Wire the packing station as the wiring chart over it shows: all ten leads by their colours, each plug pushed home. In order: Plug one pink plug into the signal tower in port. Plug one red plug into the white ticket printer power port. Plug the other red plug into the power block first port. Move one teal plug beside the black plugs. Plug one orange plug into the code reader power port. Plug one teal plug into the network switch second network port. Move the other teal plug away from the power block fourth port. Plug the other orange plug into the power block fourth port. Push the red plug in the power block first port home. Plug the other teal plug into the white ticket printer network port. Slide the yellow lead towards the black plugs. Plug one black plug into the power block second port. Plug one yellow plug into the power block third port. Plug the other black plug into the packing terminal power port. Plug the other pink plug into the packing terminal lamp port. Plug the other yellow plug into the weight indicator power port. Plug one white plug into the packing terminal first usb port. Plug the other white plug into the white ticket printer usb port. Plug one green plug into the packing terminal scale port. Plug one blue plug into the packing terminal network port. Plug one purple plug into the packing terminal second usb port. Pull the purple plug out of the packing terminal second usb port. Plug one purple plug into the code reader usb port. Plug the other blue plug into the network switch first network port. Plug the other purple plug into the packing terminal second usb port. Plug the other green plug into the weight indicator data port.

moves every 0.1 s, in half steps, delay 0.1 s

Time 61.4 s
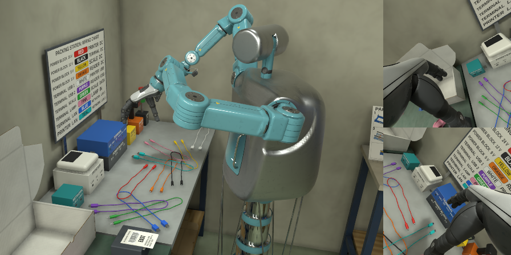C523 R482652690500600500401500487096t515488623i521606624m504606625e559556694 L459634580500600500599500513096t515512623i521394624m504394625e503598513

hold
B500496497
B500487490
B499475481
B499463473
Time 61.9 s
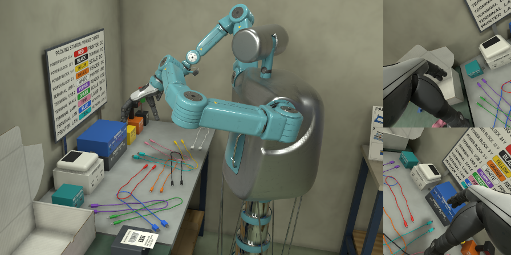C523 R483652694500600500401500489096t515488623i521606624m504606625e560556697 L459634585500600500599500511096t515512623i521394624m504394625e501598516

B498452465
B498444459
B497439454
B497437453
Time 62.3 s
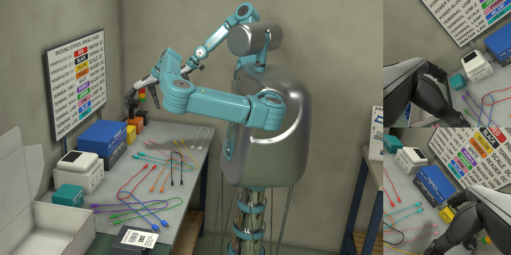C523 R495652726500600500400500500096t515488623i521606624m504606625e570556717 L458634620500600500600500500096t515512623i521394624m504394625e493598544

B496437453
B497440455
B497445459
B498453465
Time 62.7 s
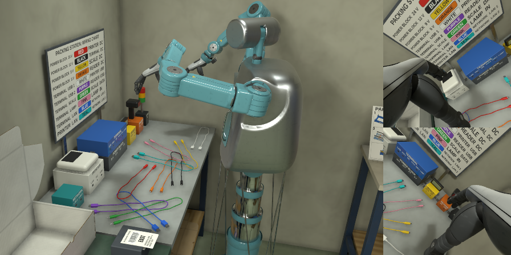C523 R514652764500600500401500514096t515488623i521606624m504606625e588556745 L463634665500600500599500486096t515512623i521394624m504394625e487598584

B499463472
B499475481
B499488490
hold
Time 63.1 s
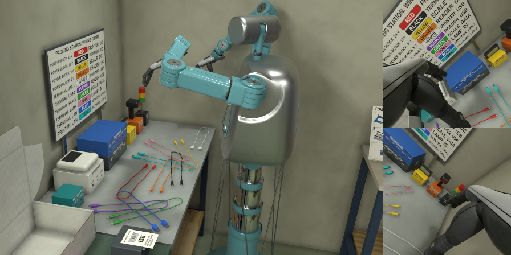C523 R527652783500600499402500522096t515488623i521606624m504606625e600556760 L469634688500600499598500478096t515512623i521394624m504394625e486598608

hold
hold
hold
hold
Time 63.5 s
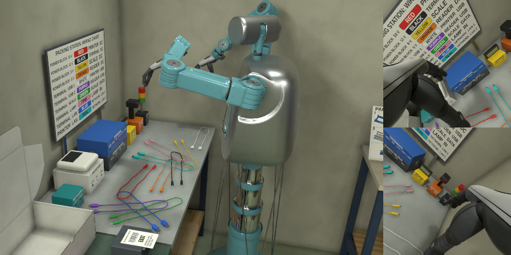C523 R527652782500600500402500522096t515488623i521606624m504606625e601556760 L468634687500600500598500478096t515512623i521394624m504394625e486598609

hold
hold
hold
hold
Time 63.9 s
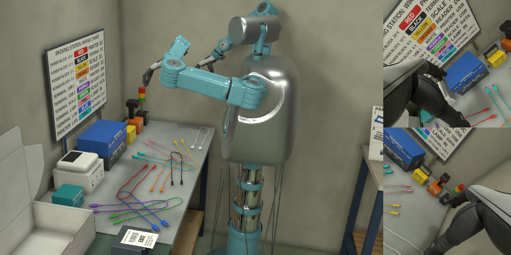C523 R527652782500600500402500522096t515488623i521606624m504606625e601556761 L469634687500600500598500478096t515512623i521394624m504394625e486598609

R496496500500494500500 L498498490500506500500
R488490496503488499500 L498496474497512501500
R479484493504480500500 L497492455497520501500
R472480492504472500500 L494490440495528502500
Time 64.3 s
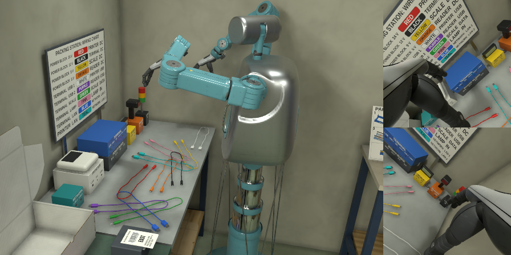C523 R526651782500600501401500516096t515488623i521606624m504606625e602557761 L468633684500600499596500472096t515512623i521394624m504394625e486598606

R468476492504466500500 L492488430495534502500
R465472493507464499500 L492488426495536502500
R464472492507462499500 L493488424495536502500
R463472489506462501500 L493488424495536502500
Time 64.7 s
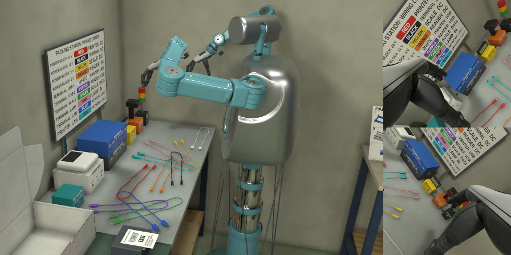C523 R519645781500600505400500491096t515488623i521606624m504606625e604562766 L467631669497600496586500449096t515512623i521394624m504394625e485600589

R464474490505462503500 L493488424494538503500e520504411
R465474493505464503500 L493486424495538504500
R464472490505464503500 L493486424495536504500
R464472490505464503500 L491488423495536504500
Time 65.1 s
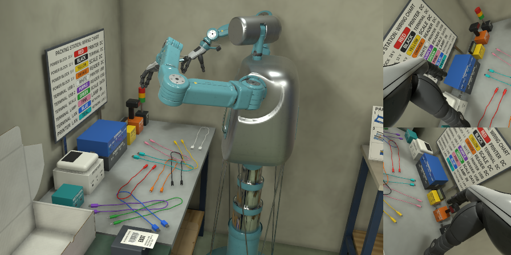C523 R510639778496599510408500461096t515488623i521606624m504606625e601572774 L465628650492599493567501426096t515512623i521394624m504394625e490602566

R464474490505462503500 L491488423495536504500
R464474492505462503500 L494488422495538504500
R464472490504464505500 L494488422495538504500
R466472491504464505500 L493488424495536504500
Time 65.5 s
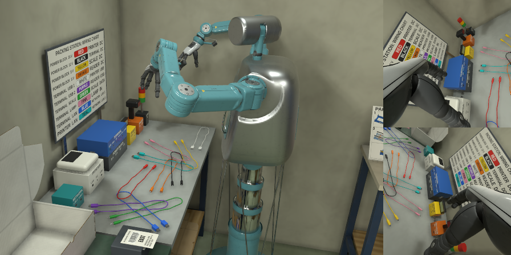C523 R503634777491599511420500440096t515488623i521606624m504606625e595576778 L464625636487599494547501412096t515512623i521394624m504394625e496605554

R466472491504464505500 L493488424497536505500
R464474492504464505500 L491486423497538505500
R464474490504462505500 L491488423497538505500e538500459
R464474490504462505500 L493488424497538505500e534500466
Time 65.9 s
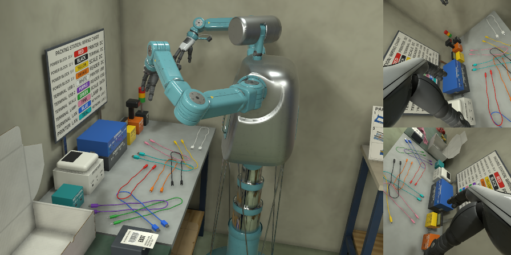C523 R495628775485598511439500421096t515488623i521606624m504606625e586578779 L462623620481598496521500402096t515512623i521394624m504394625e504608544

R466472491503464506500 L494488422499536506500
R466474491502464505500 L493490424499536506500
R466474491502464505500 L493488428499536506500
R468478492502468505500 L495490434500532504500
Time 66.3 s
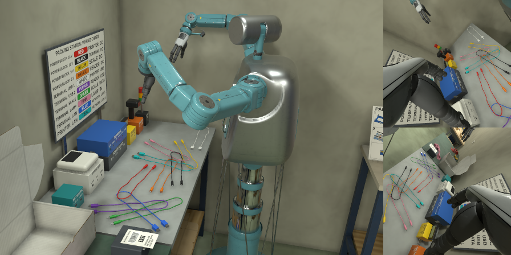C523 R488622773479597508463500407096t515488623i521606624m504606625e574576778 L460620604476597502495501400096t515512623i521394624m504394625e510608537

R476482494502476505500 L495492450498524504500
R485488494501484503500 L497494467499516502500
R492494498 L499496486499508502500
hold
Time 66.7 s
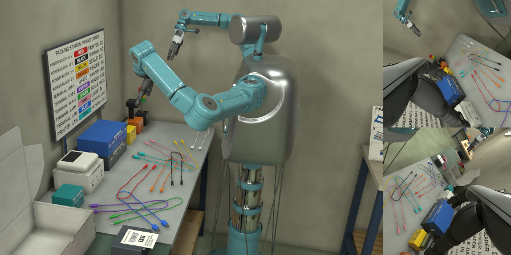C523 R483619771475597505478500402096t515488623i521606624m504606625e565575775 L460618594475597506479500402096t515512623i521394624m504394625e512609535

L500500500
hold
hold
R500504500 L500504500
R500512500e500512500 L500512500e495518502
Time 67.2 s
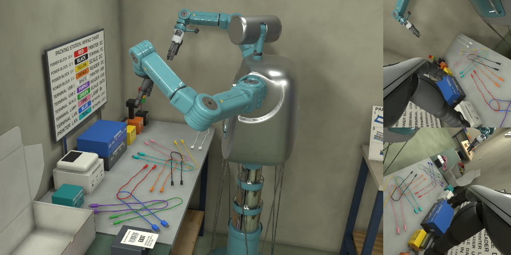C523 R483619771475597505478500402096t515488623i521606624m504606625e564575775 L459618594474597506478500402096t515512623i521394624m504394625e512609535

R499522502e499518497 L500522500e491534504
R499530502e499524497 L497530501e488544505
R497536501e499528497 L497536501e491546504
R500546500e498536499 L500546500e492552502
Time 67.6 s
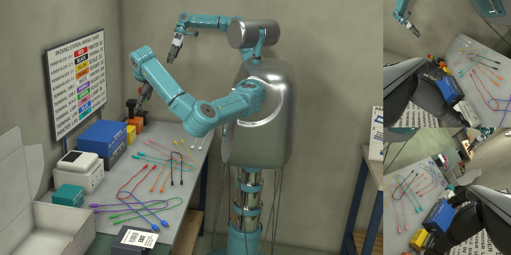C523 R483625771475597505478500402096t515488623i521606624m504606625e564580774 L459625594475597506478500402096t515512623i521394624m504394625e511617536

R500552500e500540500 L500552500e493558501
R500558500e501542503 L500558500e493560501
R500550500e501542503 L500552500499500497500e493556501
R500546500e498542504 L500546500e492552502
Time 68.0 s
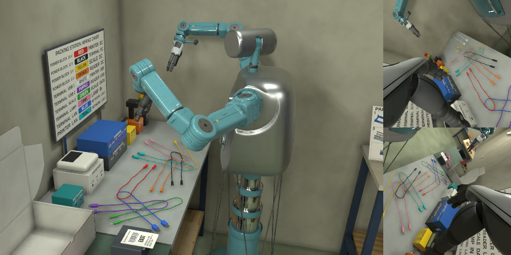C523 R483635771475597505478500402096t515488623i521606624m504606625e564587775 L459635594475597505478500402096t515512623i521394624m504394625e510627536

R500544500e498542504 L499542502e492550502
R499546502e498540504 L497544501e493550501
R500542500e499538502 L498542499e494548499
R500542500e499540502 L500544500e494550499
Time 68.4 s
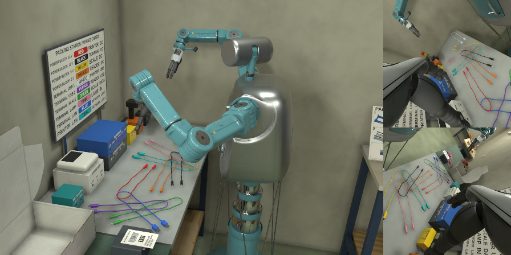C523 R483645772475597505478500402096t515488623i521606624m504606625e564596775 L459645594475597505478500402096t515512623i521394624m504394625e508638536

R500544500e498544504 L500544500e494552499
R500546500e498544504 L500546500e494552499
R500548500e498544504 L500546500e494552499
R498546499e497544505 L500548500e494554499
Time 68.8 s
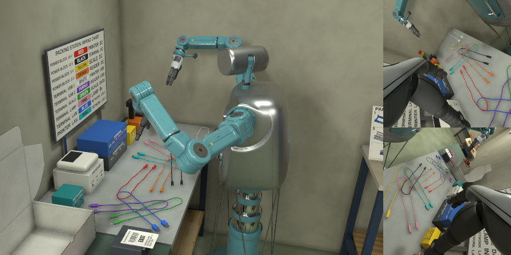C523 R483654772475597505478500402096t515488623i521606624m504606625e564605776 L459654594475597505478500402096t515512623i521394624m504394625e507648536

R500546500e497544505 L500548500e495550497
R499548502e497544505 L498548499e495550497
R500544500e497544505 L500542500e491550500
R500542500e500544504 L499542502e491548500
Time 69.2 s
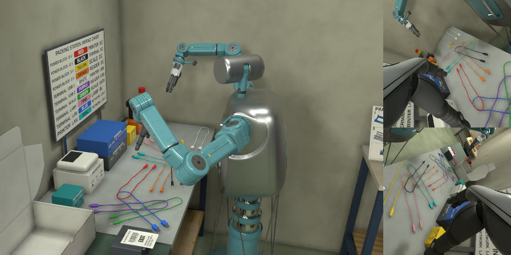C523 R483665772475597505478500402096t515488623i521606624m504606625e564614777 L459664594475597505479500402096t515512623i521394624m504394625e506659535

R500546500e499544506 L500546500e495550497
R500544500e497542505 L500542500e495548497
R500540500e498540504 L500540500e494546499
R500542500501500498500e500542504 L500542500e495546497
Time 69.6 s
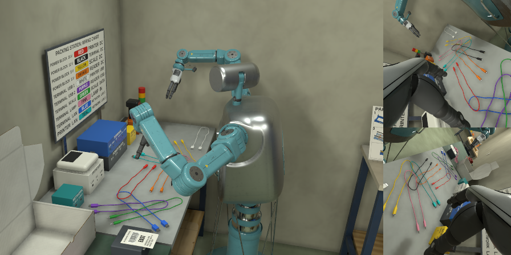C523 R483675772475597505478500402096t515488623i521606624m504606625e565625778 L459674594475597505478500402096t515512623i521394624m504394625e504672535

R500540500e500542504 L500542500e495544497
R500540500e500542504 L500542500e495544497
R500540500e502542505 L500540500e495544497
R501542498e503540504 L500540500e495544497
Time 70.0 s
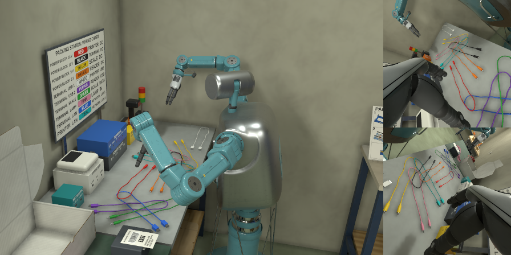C523 R483682772476597506478500402096t515488623i521606624m504606625e565632779 L459682594475597505479500402096t515512623i521394624m504394625e503679534

R503540499e503540504 L500540500e495544497
R503536499e503540504 L503538499e495544497
R502530501e502538501 L503532499500500500500e491542500
R502522501e501532498 L503522499e487538502
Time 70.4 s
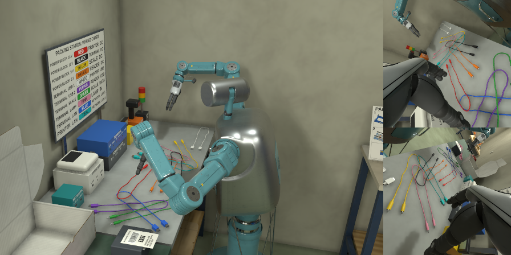C523 R483691772475597506478500402096t515488623i521606624m504606625e565643780 L459691594475597505479500402096t515512623i521394624m504394625e502690534

R501512498499500502500e501518498 L502512501e489526503
R501504498 Le495512502
hold
L500502500500500500500
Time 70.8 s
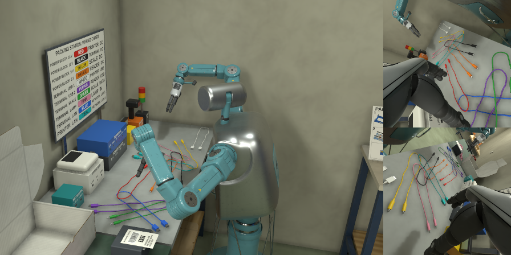C523 R483692771474597505478500402096t515488623i521606624m504606625e566645779 L460692594475597505479500402096t515512623i521394624m504394625e500694534

hold
hold
E502500
E518497
E546493
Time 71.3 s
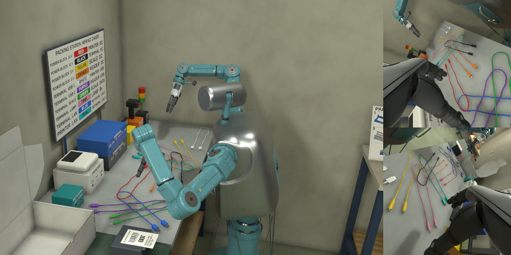C523 R483692771475597505478500402096t515488623i521606624m504606625e566645780 L460692594475597505479500402096t515512623i521394624m504394625e500694534

E581488
E610484
R500500500 E627481
E627481
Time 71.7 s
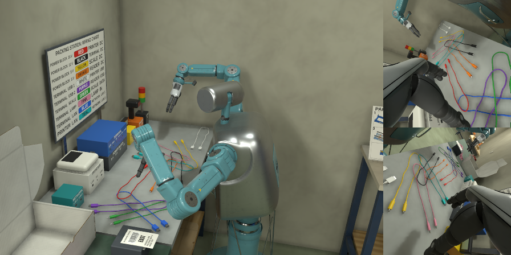C523 R483693771475597505478500402096t515488623i521606624m504606625e566645780 L460692594475597505479500402096t515512623i521394624m504394625e500694534

E612483
E582488
hold
hold
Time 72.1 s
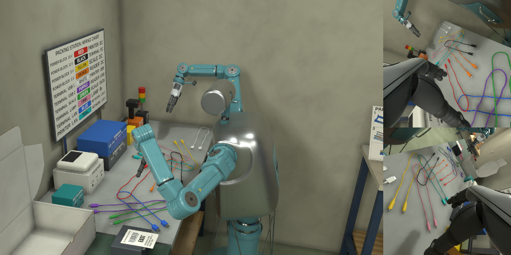C523 R483692771475597505478500402096t515488623i521606624m504606625e566645780 L460692594475597505479500402096t515512623i521394624m504394625e500694534

hold
hold
hold
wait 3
Ri498500500m500487500
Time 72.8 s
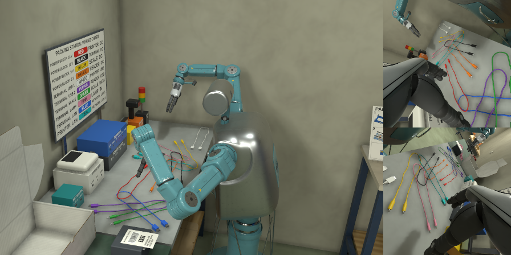C523 R483692771475597505478500402096t515488623i521606624m504606625e566645780 L460692594475597505479500402096t515512623i521394624m504394625e500694534

Ri496500500m500461491
Ri495500500m501444468
Rm502454454
Ri498500500m502477460
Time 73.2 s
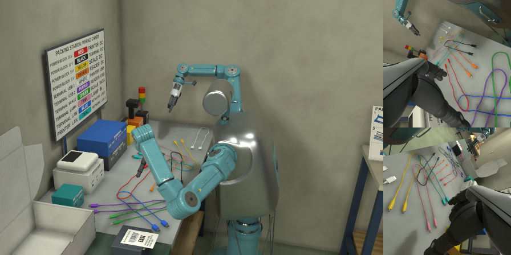C523 R483692771475597505478500402078t515488623i517605624m505556605e566645780 L460692594475597505479500402096t515512623i521394624m504394625e500694534

Rm501494479
hold
hold
B500497500
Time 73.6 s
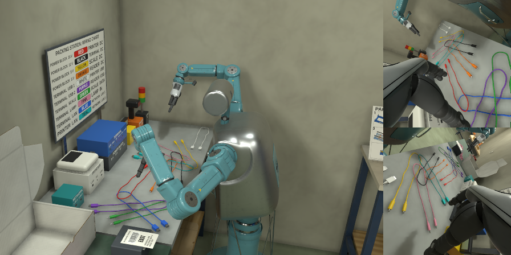C523 R483693771475597505478500402072t515488623i516605624m506543575e566645780 L460692594475597505479500402096t515512623i521394624m504394625e500694534

B500487502
B501475504
B502470505
B501476504
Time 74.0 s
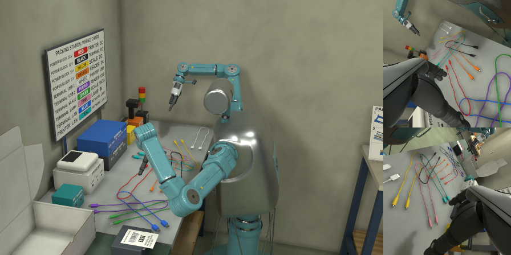C523 R484693779475597505479500402072t515488623i516606624m506543575e566645788 L462692602475597505479500402096t515512623i521394624m504394625e503694542

L499502496
hold
hold
hold
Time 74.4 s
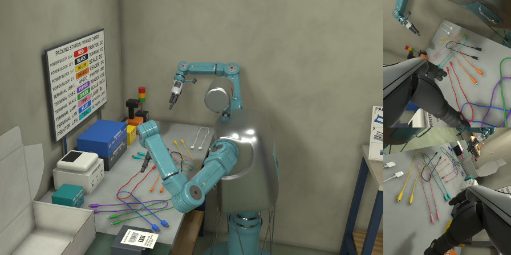C523 R484692781475597505480500402072t515488623i516606624m506543575e566645791 L462693603475597505480500402096t515512623i521394624m504394625e504694544

hold
hold
hold
hold
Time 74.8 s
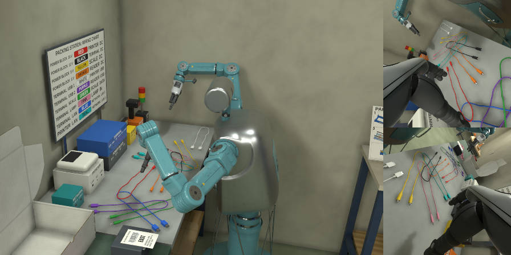C523 R484692781475597505479500402072t515488623i516606624m506543575e566645790 L462692603475597505480500402096t515512623i521394624m504394625e504694544

R493508495500504500500t500501500i500499500
R481518486500510502500t500506502i500494502
R465532471501518504500t500511501i500489501
R452544459501524506500t500514500i500485498
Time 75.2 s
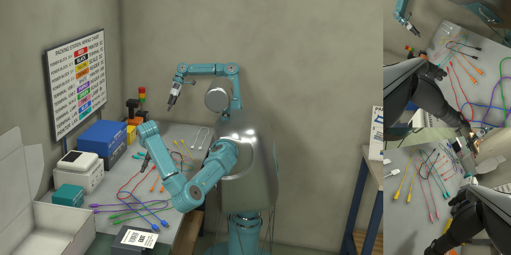C523 R481695779474596507475500403067t515491624i516602625m506543575e566645790 L462692603475597505480500402096t515512623i521394624m504394625e504694544

R443554451501528506500t500511498i500488496
R440560447503530505500t500509493i500490489
R443568451504532507500t500511486i500489484
R449576454502532508500t500511485i500490487
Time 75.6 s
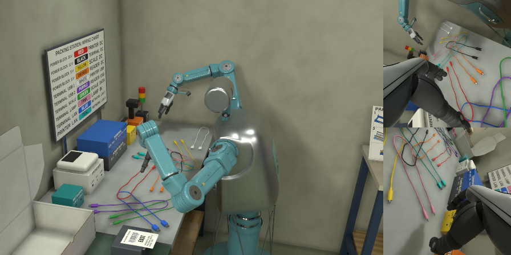C523 R469707769473595514455501411041t516507620i516583618m506543575e559641787 L462692603475597505480500402096t515512623i521394624m504394625e504694544

R455582461502532508500t501511488i501490493
R458586464504532507500t501512495i501490499
R465586469503528505500t501509498i501495500
R472578473503524505500t500503499i500495500
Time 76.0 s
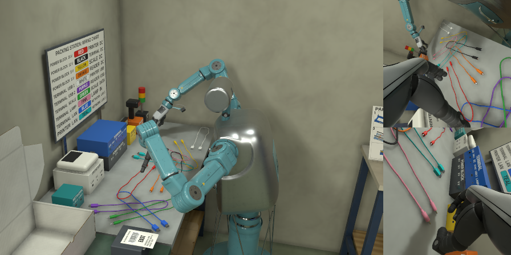C523 R459724761473594523436500423020t517522607i517570608m506543575e546638781 L462692603475597505480500402096t515512623i521394624m504394625e504694544

R480560482503516503500i500497500
R488540490500510502500t500499500
R495520495500504502500t500502500i500499500
R500508498t501504501
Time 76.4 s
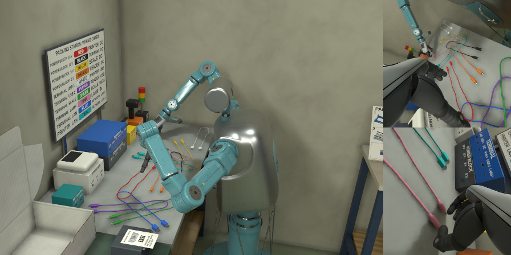C523 R456735758474593527428500431017t517523606i517567608m506543575e534639776 L462692603475597505480500402096t515512623i521394624m504394625e504694544

Rt500501500i500497499m500500499
Rt500505498i501493497m500500497
R500502500t500500499i500499499m500501500
R503516503t500501500i499502501m500500501
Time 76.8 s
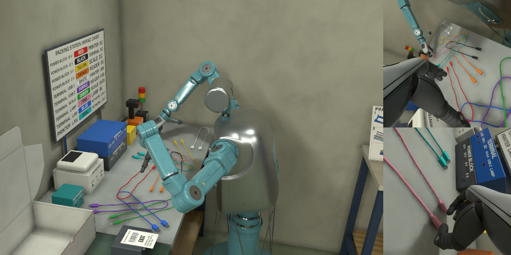C523 R456736758474593527428500430010t517527606i518563606m506543573e533640776 L462692603475597505480500402096t515512623i521394624m504394625e504694544

R505530505i499504502
R505530503
R502520502i500501500
R505510503
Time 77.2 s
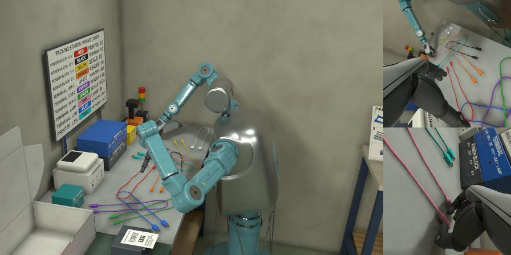C523 R457741759474593527428500430012t517528606i517567608m506543574e531643778 L462692603475597505480500402096t515512623i521394624m504394625e504694544

R506508507
R505506505
R502506502
hold
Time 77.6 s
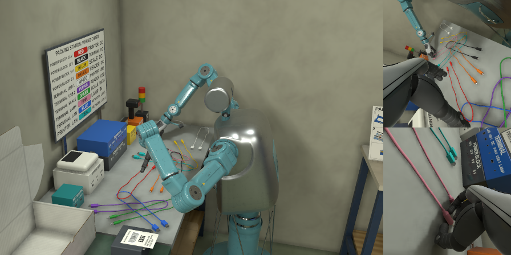C523 R457742760474593527428500430012t517528606i517567608m506543574e532644779 L462692603475597505480500402096t515512623i521394624m504394625e504694544

hold
hold
Rt501505500i501495500
hold
Ri500495500
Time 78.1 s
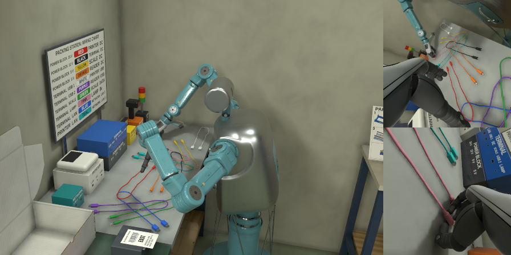C523 R458743760474593527428500430011t517528606i518566608m506543574e532644780 L462692603475597505480500402096t515512623i521394624m504394625e504694544

Ri500495500
Rt500501500i500495500
Rt500501500i501495500
Rt500503500i501495500
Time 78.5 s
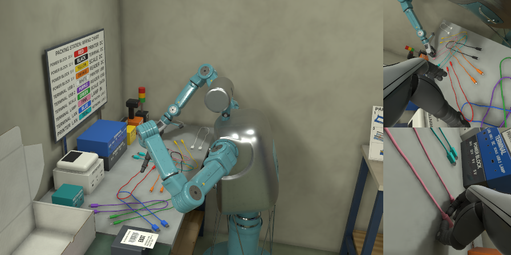C523 R458743760474593527428500430004t518533606i518559608m506543574e532644780 L462692603475597505480500402096t515512623i521394624m504394625e504694544

Rt500503500i500499500
Rt500501499i500499499
Rt500503498i500496498m500500498
Rt501505496i501493496m500500497
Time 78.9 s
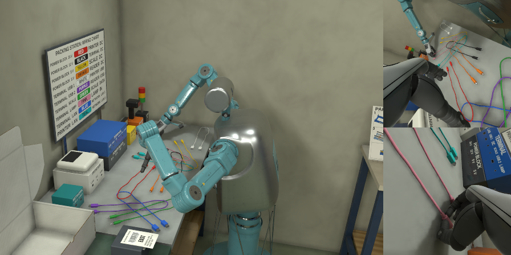C523 R458743760474593527428500430001t518534606i518557608m506543574e532644780 L462692603475597505480500402096t515512623i521394624m504394625e504694544

Rm500500497
R500496500t500506498i501494497m500500497
R500490500t500503499i501496498m500500497
R500478500m500500497
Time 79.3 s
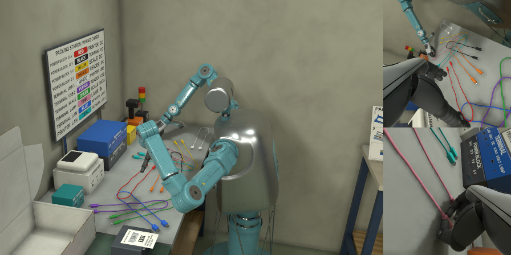C523 R458742760474593527428500430001t518534606i518557608m506543570e532644780 L462692603475597505480500402096t515512623i521394624m504394625e504694544

R500462500m500500497
R500464500m500500497
R500480500
hold
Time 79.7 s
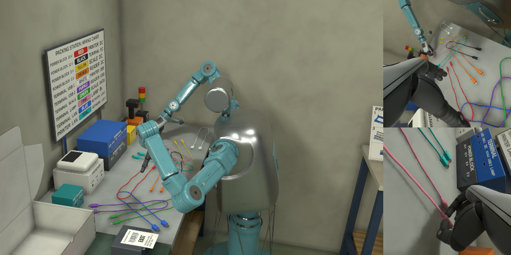C523 R458736760474593527428500430001t518534606i519557608m506543566e535640778 L462692603475597505480500402096t515512623i521394624m504394625e504694544

hold
hold
R493496516503496497500
R487490534507490494500
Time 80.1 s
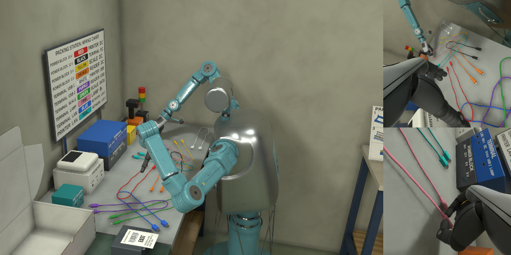C523 R457735761474593528429501430001t518534606i519557608m506543566e535640778 L462692603475597505480500402096t515512623i521394624m504394625e504694544

R478482560510482490500
R474476581513474485500m500501499e501528526
R480478598517470484500t500504498i501495497m500501498e503540534
R492486606521470485500t500505498i501494497e499546535
